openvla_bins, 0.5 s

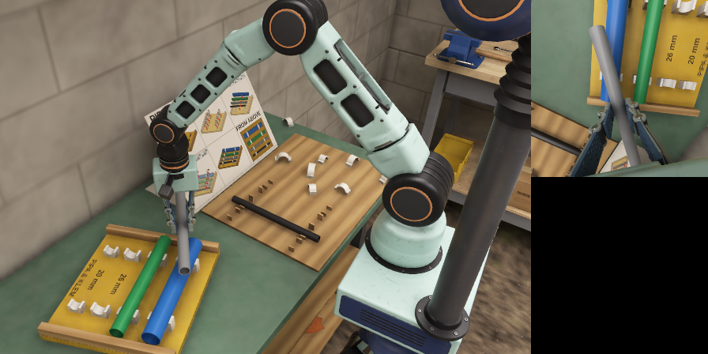R -201 113 1204, -2 79 62, -99 9 -14, 24. Base. Camera 943, 2 -79 -61

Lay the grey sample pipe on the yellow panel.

53 168 86 127 169 159 29 128 128 128
